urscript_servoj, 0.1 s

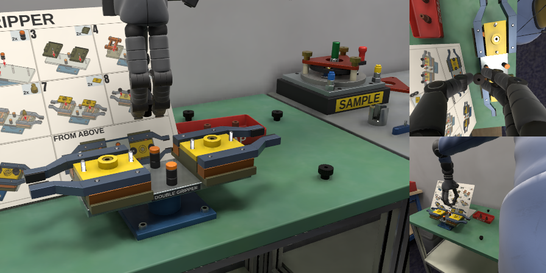R joints 125 9 -111 100 -70 32 28, 697 102 157, 0 -1 -100, -88 47 0, 14, tips 0 -20 176, 15 16 179, -15 17 178. Torso joints 545. Camera 179 495 362, 66 -65 -38, -70 -71 0
servoj([2.1891, 0.1592, -1.9397, 1.7507, -1.2183, 0.5526, 0.4963])
rq_move(231)
set_thumb([0.000, -0.020, 0.176])
set_index([0.015, 0.016, 0.179])
set_middle([-0.015, 0.017, 0.178])
set_torso([0.545])

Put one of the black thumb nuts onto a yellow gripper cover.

servoj([2.1815, 0.0756, -1.9152, 1.7038, -1.2083, 0.5565, 0.4770])
rq_move(254)
set_thumb([0.000, -0.015, 0.175])
set_index([0.015, 0.012, 0.177])
set_middle([-0.015, 0.014, 0.176])
